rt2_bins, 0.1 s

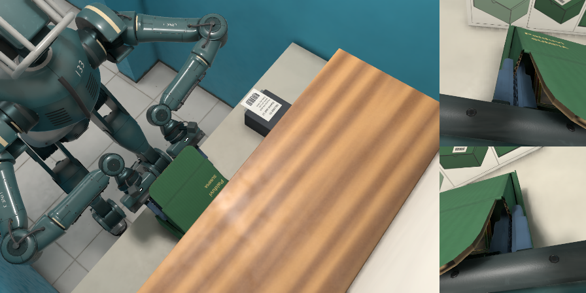R 502 -71 130, 79 1 -62, -1 -100 -3, 2. L 500 121 128, 79 1 -62, 3 -100 2, 2. Base. Camera 936 -243 1362, -32 31 -89, 78 63 -6

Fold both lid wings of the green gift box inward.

0 127 128 126 128 124 128 254 127 128 126 128 123 128 254 128 128 128
